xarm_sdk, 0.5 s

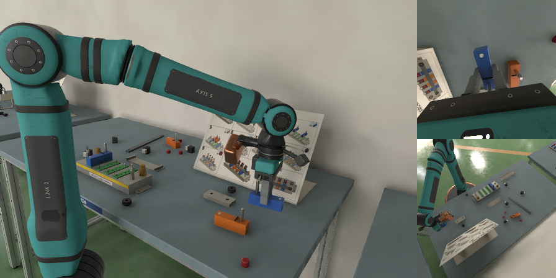R 336 -441 77, 0 0 -100, -100 5 0, 25. Camera -385 -568 469, 88 37 -31, 40 -92 4
arm.set_servo_cartesian([335.8, -440.9, 76.9, 179.9, 0.2, -92.8])
arm.set_gripper_position(197)

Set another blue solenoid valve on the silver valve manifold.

arm.set_servo_cartesian([340.2, -307.9, 137.1, 179.7, -0.2, -127.8])
arm.set_gripper_position(104)
